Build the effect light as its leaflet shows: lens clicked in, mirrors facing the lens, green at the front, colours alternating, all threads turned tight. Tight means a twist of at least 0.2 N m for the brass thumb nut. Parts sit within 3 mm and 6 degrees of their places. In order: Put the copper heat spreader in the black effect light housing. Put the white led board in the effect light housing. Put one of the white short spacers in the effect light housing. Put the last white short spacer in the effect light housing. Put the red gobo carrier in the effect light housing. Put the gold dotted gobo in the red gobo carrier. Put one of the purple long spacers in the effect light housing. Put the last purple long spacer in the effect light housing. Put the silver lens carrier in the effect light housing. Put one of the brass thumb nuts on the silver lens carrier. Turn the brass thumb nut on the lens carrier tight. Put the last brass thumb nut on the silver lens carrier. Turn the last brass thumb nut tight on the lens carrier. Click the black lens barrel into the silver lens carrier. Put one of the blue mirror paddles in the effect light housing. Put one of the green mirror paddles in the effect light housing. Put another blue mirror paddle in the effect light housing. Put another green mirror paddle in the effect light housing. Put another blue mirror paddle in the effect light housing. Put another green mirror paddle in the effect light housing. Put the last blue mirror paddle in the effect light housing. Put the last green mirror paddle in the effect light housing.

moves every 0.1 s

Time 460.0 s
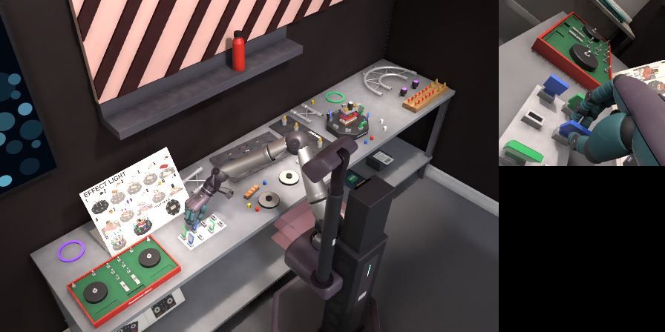C542 R440882587480596481429473435008t515535624i524557626m506557625r490540566l479539560e546801620

Rt500504500i500495500m500495500
Rt499504500i500494500m500495500
Rt500502499i500498499m500499499
Rt500507497i499497498m500497498r500500499l500500499
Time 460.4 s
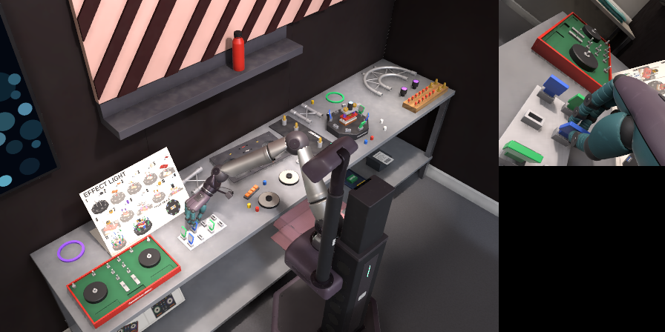C542 R440881587480596481429473435004t515536625i524554626m506555626r490540566l479539560e546800620

R501497500t501513495i498495497m500495497r500500497l501500497
R501492500t501514495i498494497m499494497
R502486500i499493498r500500497
R502477501m499494497r500500497l501500497
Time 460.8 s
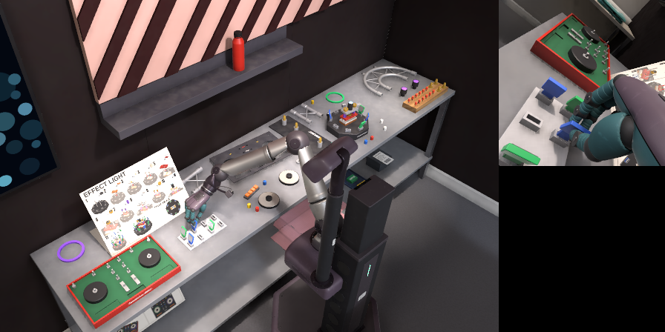C542 R440879587480596481429473435002t515538624i524554625m506554625r490540562l479539557e547800620

R505469503
R516461512t502513496r500500497
R529457523500499500500i498494497r500501497l500500498
R545459537
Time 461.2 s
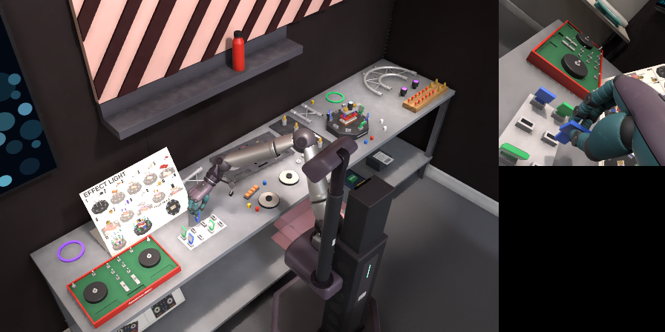C542 R445868591480596481429472435001t515538624i524554625m506554625r490540559l479539554e553795617

R556465546500500500500
R563473552500502500500r500501498l500501498
R567479554500504500500
R568483555500506500500
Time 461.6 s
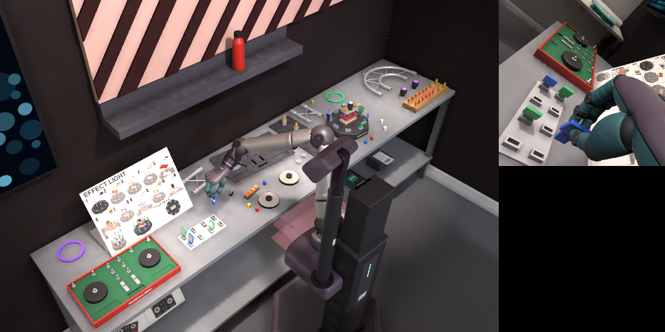C542 R463859608479596482428472437001t515538624i524554625m506554625r491541557l479540552e569788614

R570486556500508499500r499501499l500501499
R570489556500510499500
R570491557500511499500
R570493556499513500500
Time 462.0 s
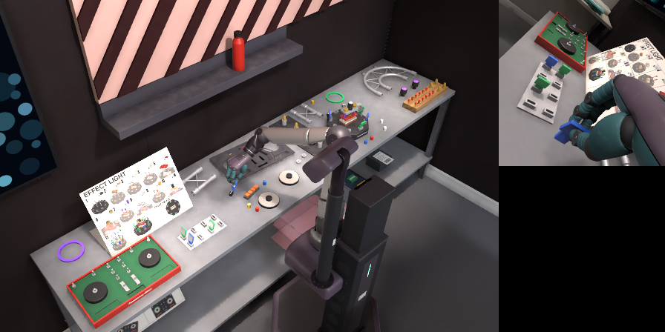C542 R484855625477596485421473445001t515538624i524554625m506554625r490542556l478541551e584784608

R570494557499514500500
R570496557500516500500
R570496557500517499500
R570497556500519499500
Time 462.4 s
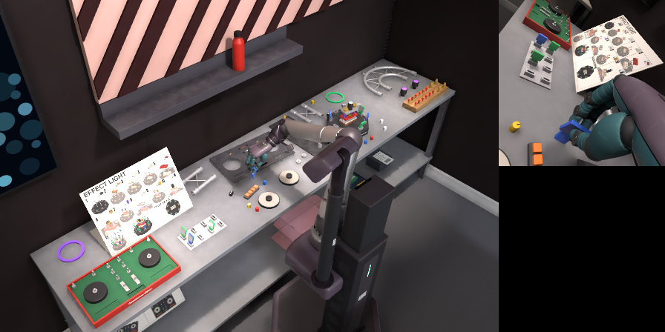C542 R506854644475596488413472459001t515538624i524554625m506554625r490542556l478541551e593782602

R570498556500520500500
R570499556500521500500
R570499556500523500500
R570500556500524500500
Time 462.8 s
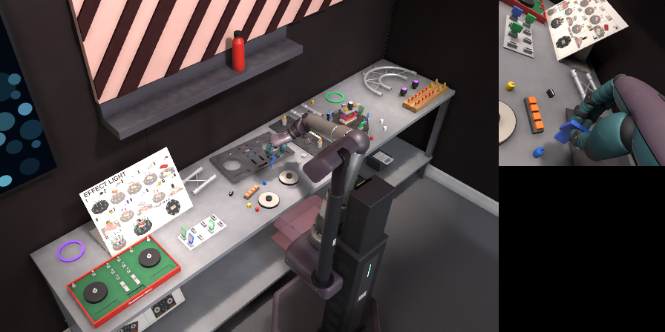C542 R527854662472596494406472480001t515538624i524554625m506554625r490542556l478541551e600783598

R570500555500526500500
R570501555500527500500
R569502555500528500500
R569502555500529500500
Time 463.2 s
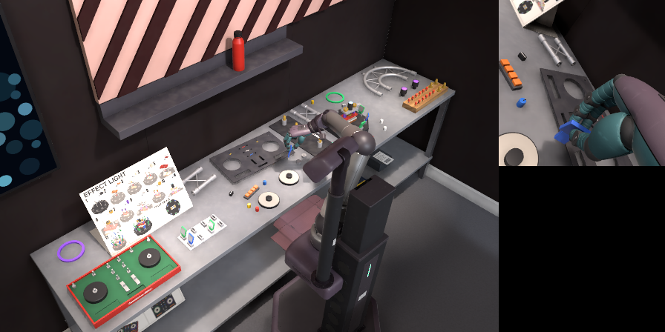C542 R549854680472596502405471508001t515538624i524554625m506554625r490542556l478541551e605784598

R569503555500530500500
R569503555501532499500
R568504555501534499500
R568504555501535499500
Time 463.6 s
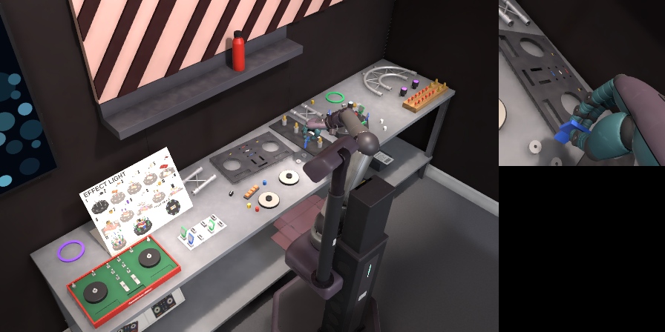C542 R570855698474596511413472540001t515538624i524554625m506554625r490542556l478541551e609786600

R568505556501536500500
R567506556501538500500
R567506556501540500500
R566507555501541500500
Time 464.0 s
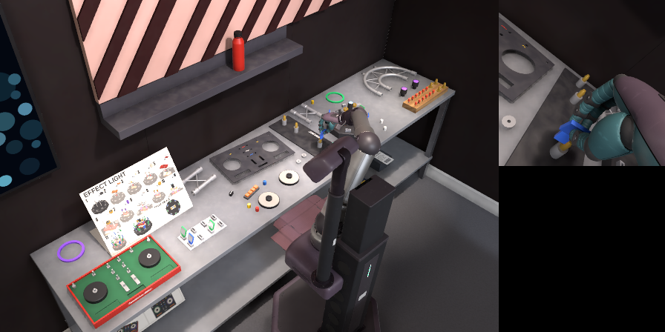C542 R592858716480596520436472572001t515538624i524554625m506554625r490542556l478541551e612789604

R566508555501542499500
R564509554501543499500
R562510553501544499500
R559512551501544499500
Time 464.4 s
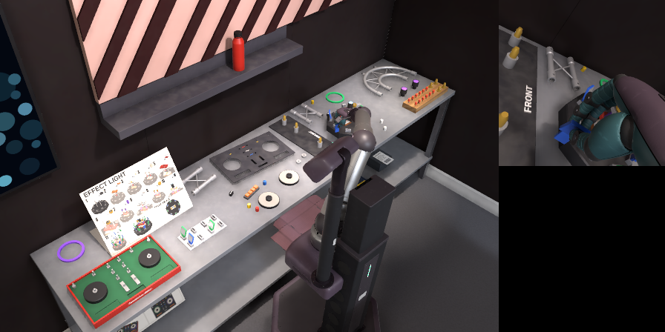C542 R613861733492596526475473593001t515538624i524554625m506554625r490542556l478541551e609793611

R554513547502543499500
R541516538502535499500
R527516527502525499500
R514512515502515499500
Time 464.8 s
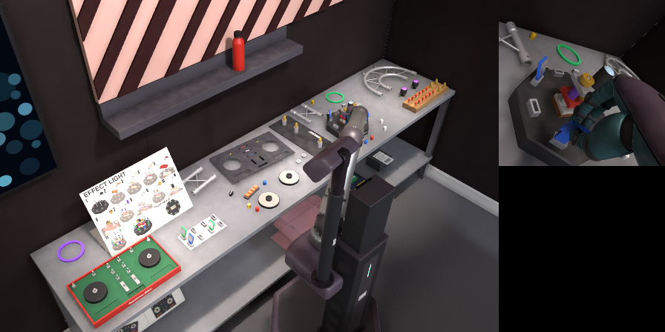C542 R626867745502596528509472596001t515538624i524555625m506554625r490542556l478541551e600798623

hold
R502502502501503499500
R500500499
hold
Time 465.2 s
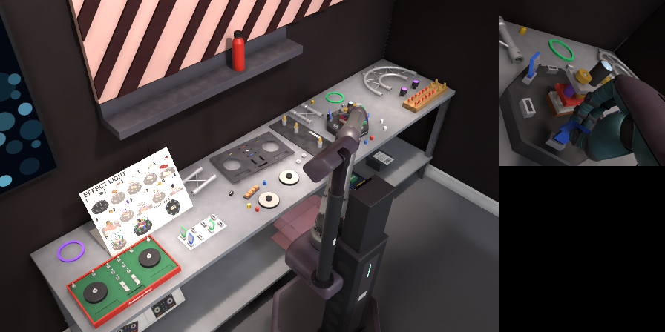C542 R627868746504596529513471595001t515538624i524555625m506554625r490542556l478541551e598799625

hold
hold
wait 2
R498499498
hold
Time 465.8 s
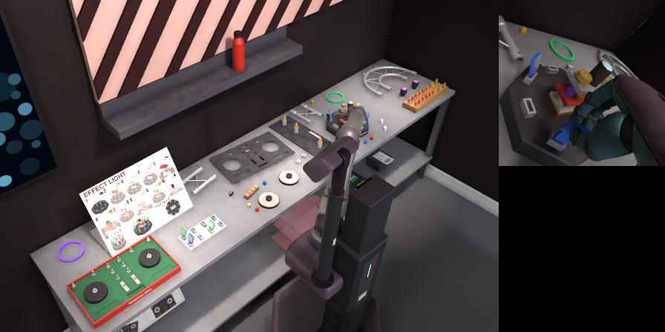C542 R627868746504596529513471595001t515538624i524555625m506554625r490542556l478541551e598799625

hold
hold
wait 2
R500499499500499499500
R501500500
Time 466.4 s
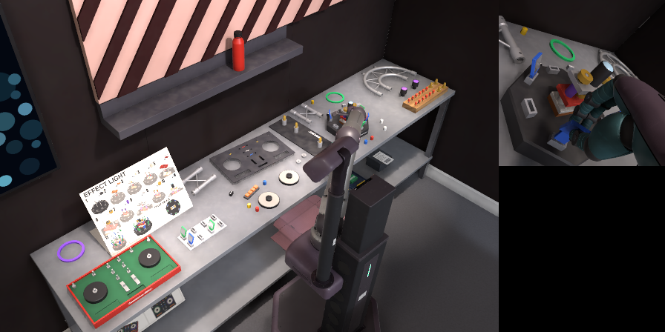C542 R627868746504596529513471595001t515538624i524555625m506554625r490542556l478541551e598799625

R502501501
R502503502
R502503501
R501505500
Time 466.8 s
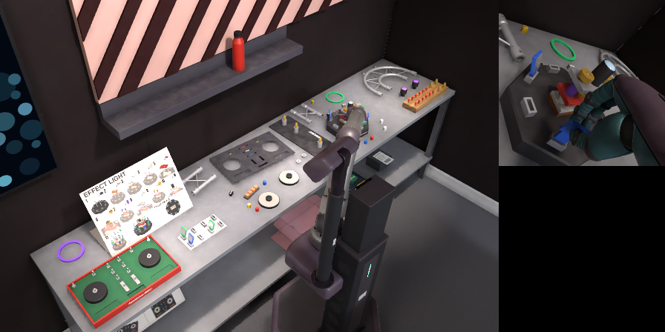C542 R627869747504596529512471595001t515538624i524555625m506554625r490542556l478541551e598800626

R501506499
R500508499
R500509498
hold
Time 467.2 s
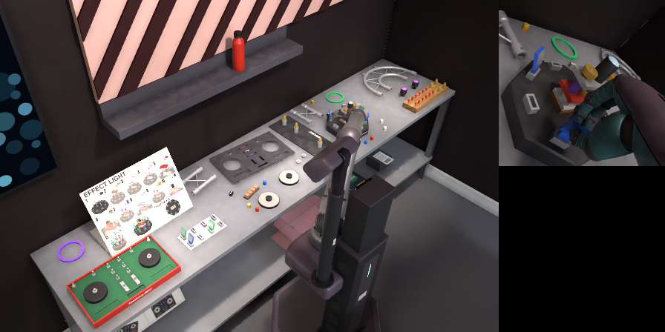C542 R627872747504596529512471595001t515538624i524555625m506554625r490542556l478541551e599801626

hold
R500500499
hold
hold
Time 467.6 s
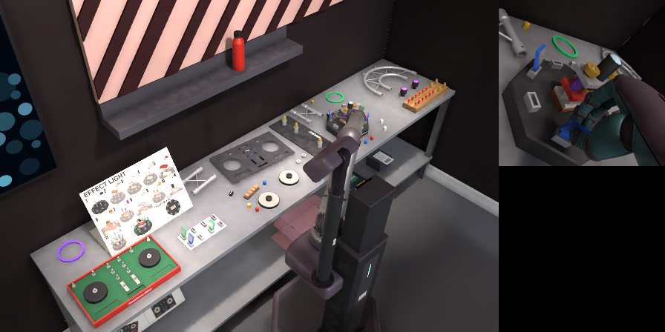C542 R627873747504596529512471595001t515538624i524554625m506554625r490542556l478541551e599801626

hold
Rt501506498i499496498m500497498
Rt499500500i500499500m500499500
Rt500498500i500502500m500502500
R500497498t500496500i500504500m500504500
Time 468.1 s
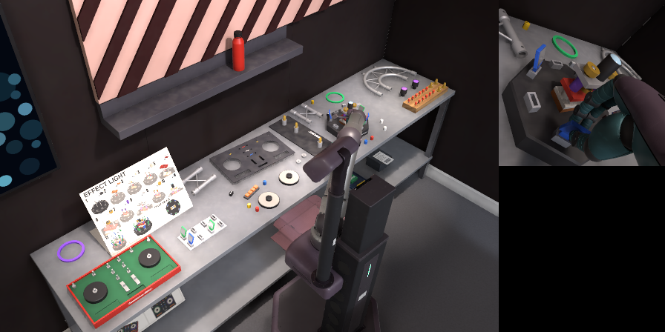C542 R627873747504596529512471595004t515536624i524555625m506555625r490542556l478541551e599801627

R499488495t500492500i500509500m500509500r500499502l500499501
R496478491500499500500m500508500r500497503l500498505
R483472479500493500500t500496500r500499506l500499504
R468472466500486501500
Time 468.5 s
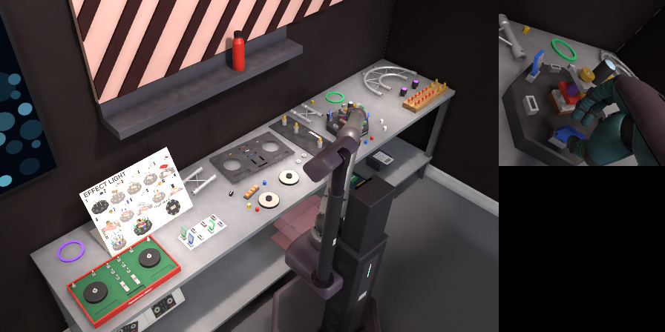C542 R626868745504596529511471595020t515529624i524564625m506564625r490540560l478539555e599798624

R453478452500479502500r500499503l501500502
R443482444500475503500r500500502
R437487439499472503500r500500502e514474448
R434490437499471503500r500500502l500500502
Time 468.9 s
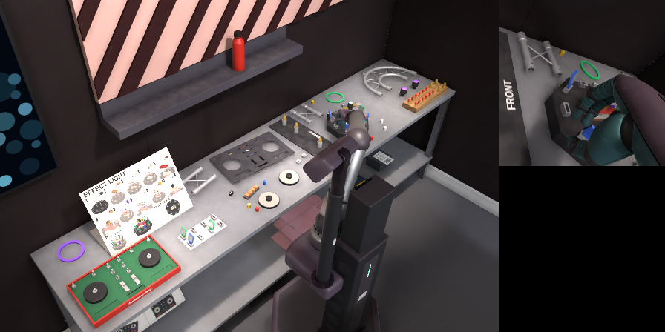C542 R610862729495596529489471595020t515529624i524564625m506564625r490540563l479539556e604788608

R433492437499470503500r500500502
R432494436499470503500r500500502l500500502
R432495436498470503500
R432496436498470503500l501500501
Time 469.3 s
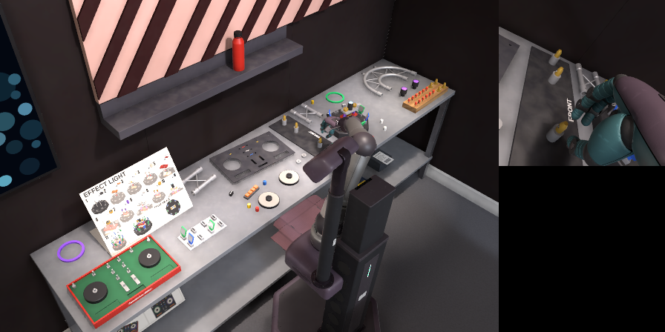C542 R589860710484596524460471587020t515529624i524564625m506564625r490540566l478539559e605783594

R433497437498470503500
R433498437498470503500
R433499437497470503500
R433500437497470503500
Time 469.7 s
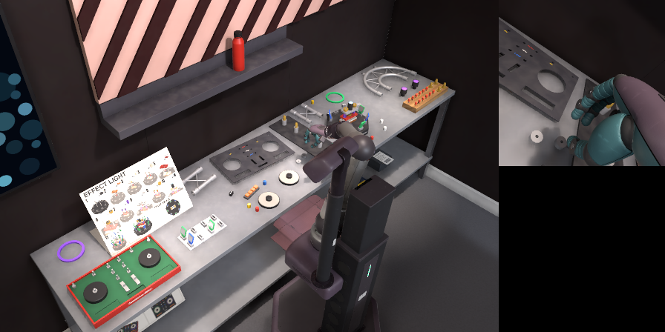C542 R568859690476596516436472571020t515529624i524564625m506564625r490540566l479539559e601779586

R433500437497470503500
R433500437497470502500
R433500437497470502500
R432501437496470502500
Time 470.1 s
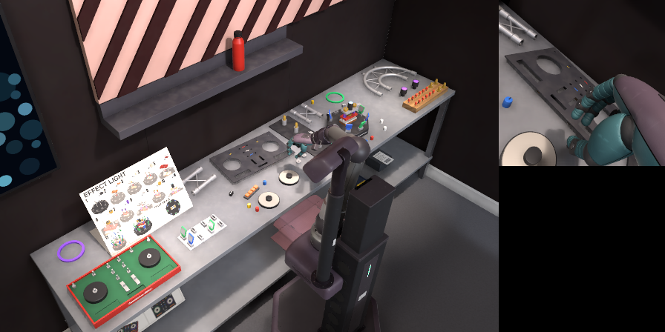C542 R547859670471595505417472548020t515529624i524564625m506564625r490540566l479539559e595777581

R433501438496470502500
R432502438496470501500
R433502438496471501500e496500506
R433502437497471501500e499501512
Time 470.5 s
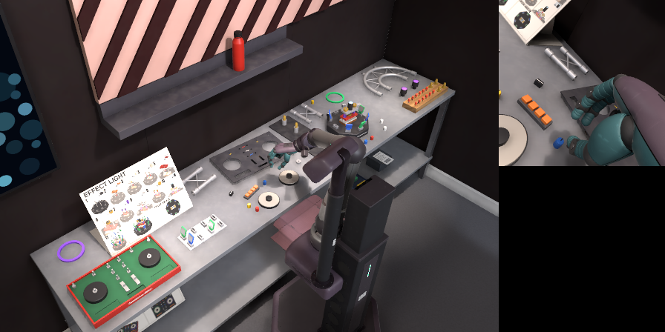C542 R526860651470595492406473521020t515529624i524564625m506564625r490540566l479539559e591776580

R433503438497471501500e502504520
R433503438497471500500e502506529
R433504438497471500500
R433504438497471500500
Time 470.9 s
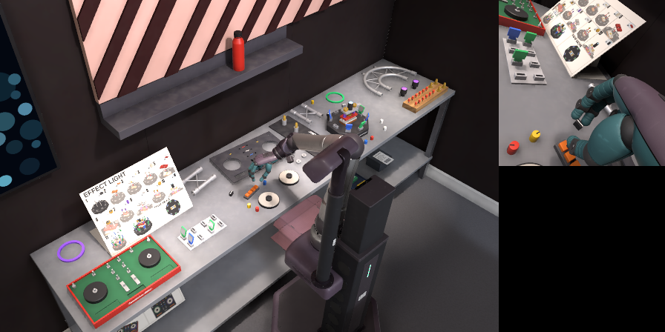C542 R504861631475595480404473491020t515529624i524564625m506564625r490540566l479539559e591777588

R432505438497471500500
R432506438497471499500
R432507437497471499500
R432509438497472499500
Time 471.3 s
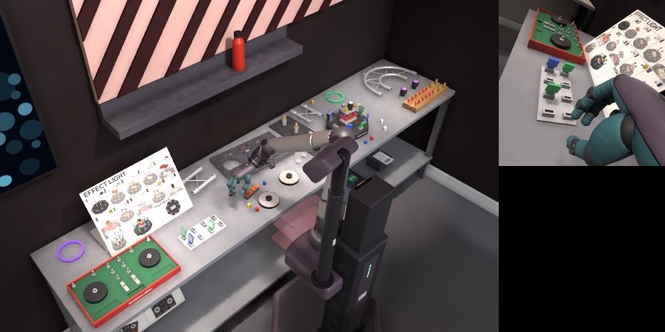C542 R483863611484594470411473462020t515529624i524564625m506564625r490540566l479539559e585783605

R434511440498473499500
R439514443498475499500
R453518455499480500500
R468521468499486500500
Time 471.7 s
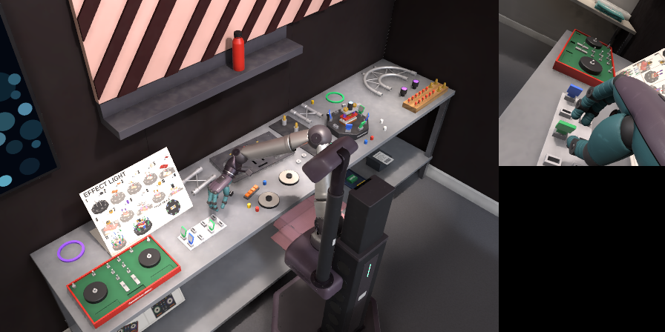C542 R464867593495593465425473440020t515529624i524564625m506564625r490540566l479539559e566792619

R483517483
hold
hold
hold
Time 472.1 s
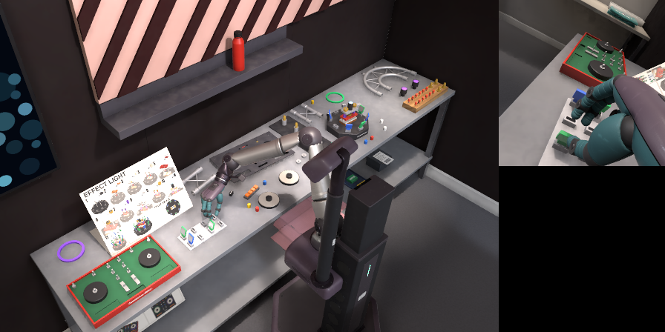C542 R460872589497593464429473435020t515529624i524564625m506564625r490540566l479539559e559796622

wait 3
R502499500
R502499501
hold
R502499501
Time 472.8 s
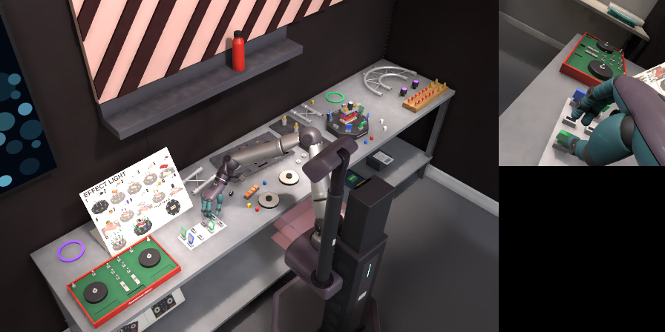C542 R460872589497593464429473435020t515529624i524564625m506564625r490540566l479539559e559796622

hold
hold
hold
R499510497500501500500
R497520495500502500500
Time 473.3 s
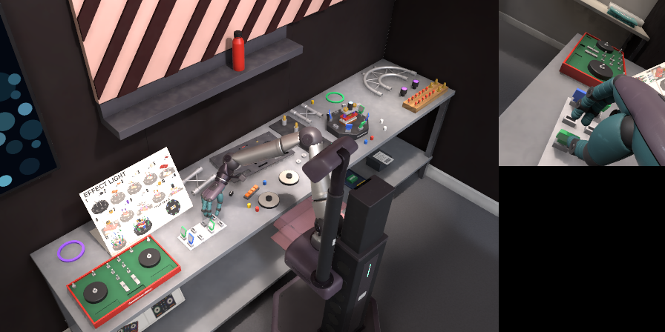C542 R460872589497593464429473436020t515529624i524564625m506564625r490540566l479539559e559797622

R495528493
R494528493
R496520495
hold
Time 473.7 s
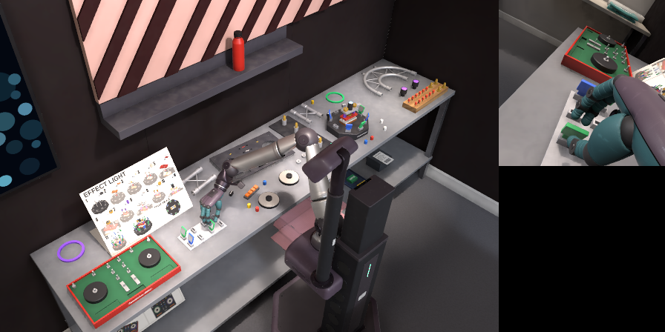C542 R458880587497593464428473437020t515529624i524564625m506564625r490540566l479539559e556800625

R500504499
hold
hold
hold
Rt500504500i500495500m500495500
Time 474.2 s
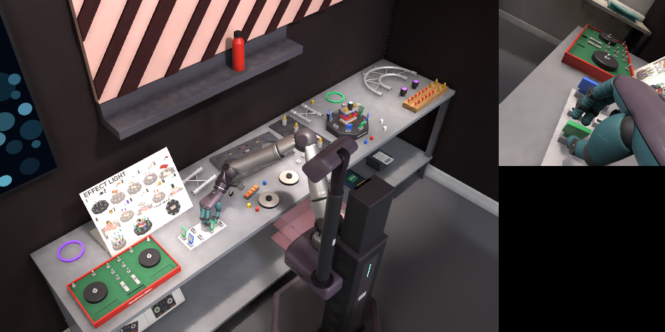C542 R458882587497593464428473437020t515529624i524564625m506564625r490540566l479539559e555801626

hold
Ri500495500m500495500
Rt500503500i500494500m500495500
Rt500503500i500495500m500495500
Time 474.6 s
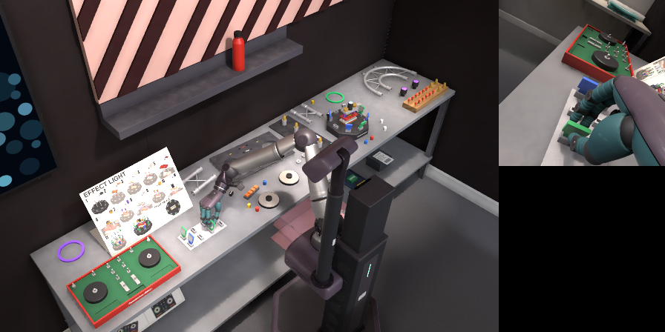C542 R458882587497593464428473437010t515533624i524558626m506558625r490540566l479539559e555801626

Rt500503500i500494500m500495500
Rt500503501i500494500m500495500
Rt500504501m500499500
R501498500t500503499i499497499m500498499
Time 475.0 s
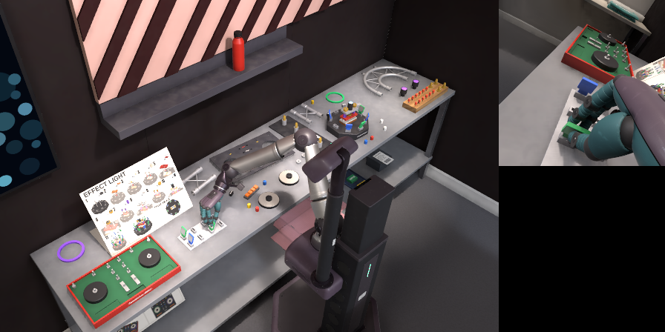C542 R458881587497593464428473437003t515535625i525553627m506554626r490540566l479539559e555801626

R502497500t501509496i498496497m500496497r500501498l500500498
R502493500t501514494i497493496m500493496r500500497
R502486500l501500497
R502477501t502514495i498492497m499493497r500500497
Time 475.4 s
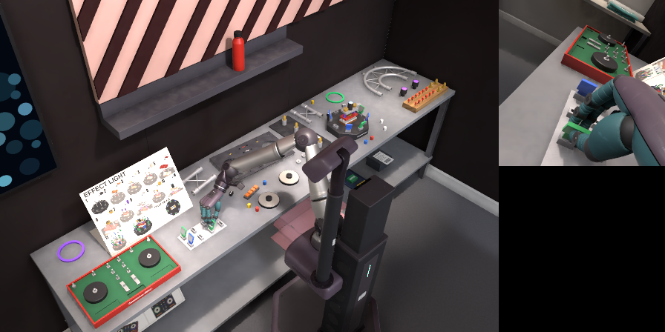C542 R458880587497593464427473437001t515537624i523553625m507554625r490540563l479539557e556800625

R503469504501502500500r500500497l501501498
R509461516502507500500r500500497l500500498
R518457531503514500500
R528459548505521499500r500500497l500500498e544465464
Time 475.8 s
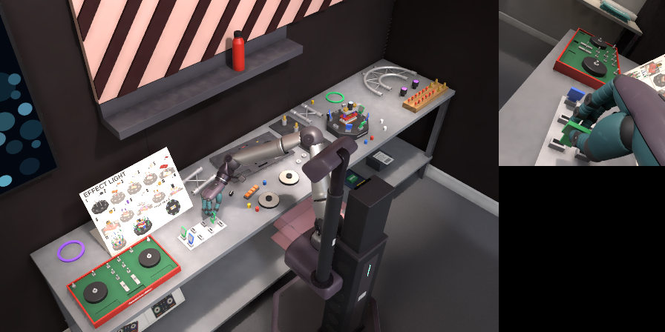C542 R460869591494594466424474441001t515537624i523553626m506553625r490540560l479539554e562794620

R536465560506527498500e547464456
R541472567506530498500e545467452
R545478570505532498500r500501498l500501498
R548483571504533497500
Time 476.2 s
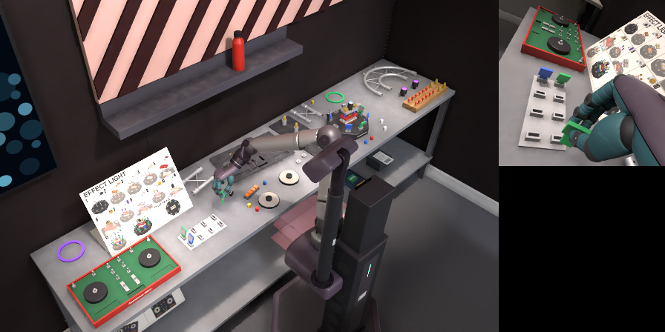C542 R471860611487596474409478465001t515537624i523553626m506553625r490540558l479540552e577783606

R549486572504534497500
R550488571504535497500t501513496r500501499l500501499
R551490570503535497500
R553491570503535497500
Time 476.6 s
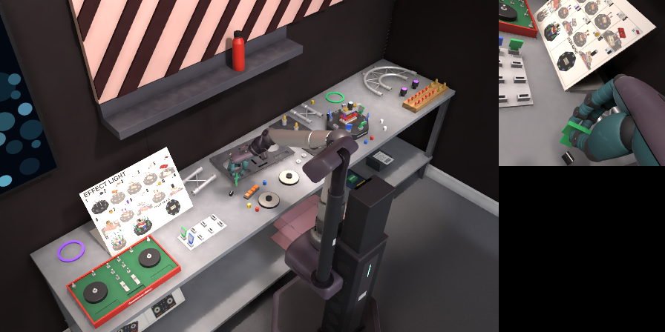C542 R486856634482597484402482500001t515537624i523553625m506553625r490541556l478541551e583778592

R554493569502535497500m500494497r499502500
R555494569502535497500
R555495568501536497500
R556496567501536498500
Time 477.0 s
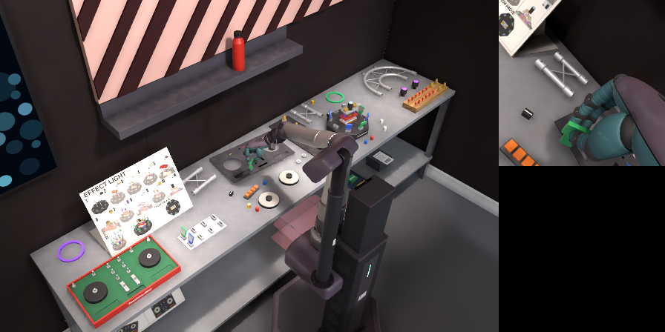C542 R502854657481598493408485537001t515537624i523553626m506553625r490543556l478542551e584776585

R557497566501536498500
R559498566501536499500
R559499565501536499500
R560500564501536499500
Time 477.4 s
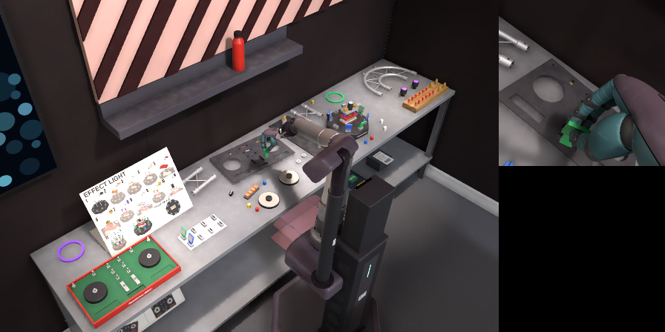C542 R520853678481598501429486569001t515537624i523553626m506553625r490543556l478542551e584776585

R560501563501536500500
R561501563501536500500
R562502562501536501500
R563502561502536501500
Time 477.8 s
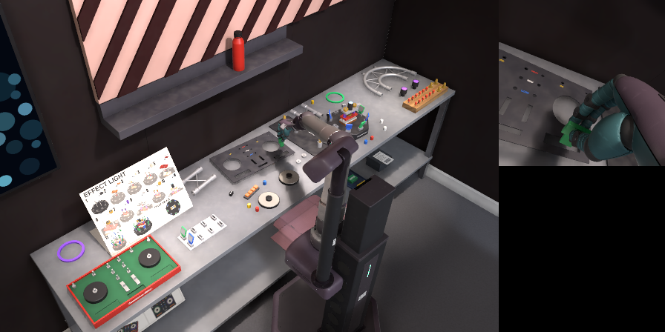C542 R539854698482598508461486591001t515537624i523553626m506553625r490543556l478542551e583777590

R563504560502536501500
R564504559503536501500
R565505558503536502500
R566506556504536502500
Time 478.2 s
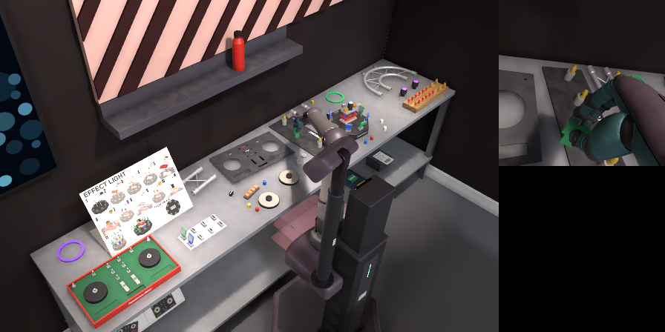C542 R559855717485598516498484599001t515537624i523553626m506553625r490543556l478542551e579780599

R566507555504536501500
R566508554505536501500
R567508553506536501500
R568509551507536500500
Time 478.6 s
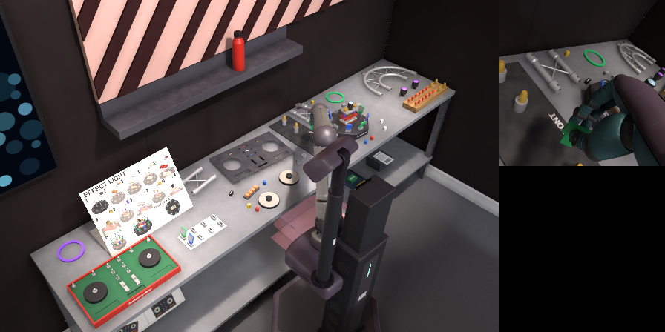C542 R581858735490596525536481591001t515537624i523553626m506553625r490543556l478542551e570787612

R568511549507536500500
R565513546508534499500
R560516542508532499500
R547519532507525498500
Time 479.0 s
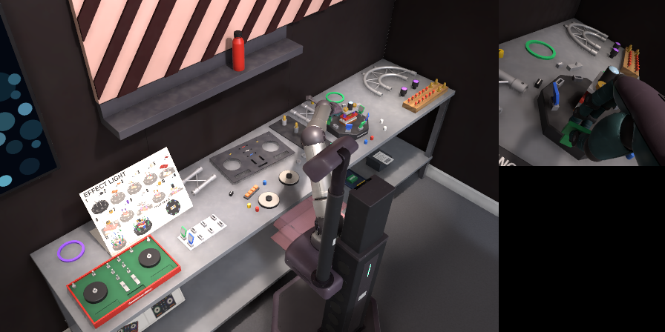C542 R602862750501594533567475570001t515537624i523553626m506553625r490543556l478542551e562801628

R532521522505517498500
R517516512503510498500
R508510505
hold
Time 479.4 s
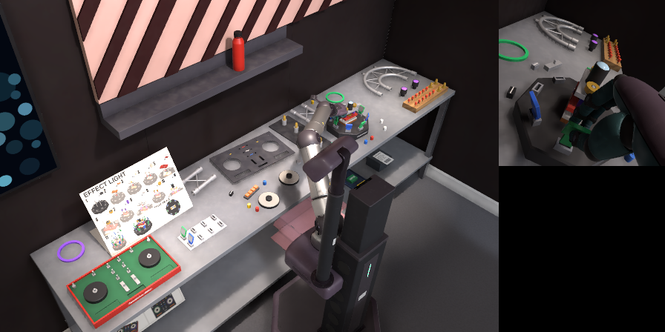C542 R611867756507593536576471558001t515537624i523553626m506553625r490543556l478542551e560811636

hold
hold
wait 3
R499499498
hold
